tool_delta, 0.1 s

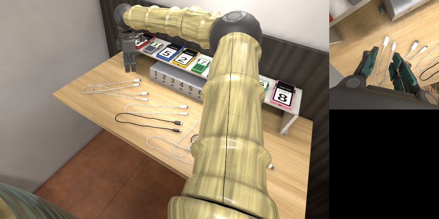R -140 524 767, -1 100 0, 26 0 -97, 40. Camera 1427, 4 73 68, 100 -6 0

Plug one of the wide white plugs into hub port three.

R501497509500501501500
